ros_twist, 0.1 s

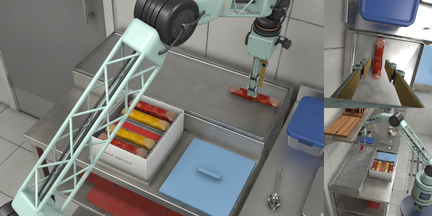R -263 -889 150, 0 0 -100, -1 100 0, 54. Base. Camera -560 349 1209, 35 -63 -69, -88 -48 0

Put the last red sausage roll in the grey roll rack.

twist: {linear: {x: -0.007, y: 0.006, z: -0.083}, angular: {x: 0.00, y: 0.00, z: 0.00}}
gripper: {position: 0.054}
cmd_vel: {linear: {x: 0.000, y: 0.000}, angular: {z: 0.00}}
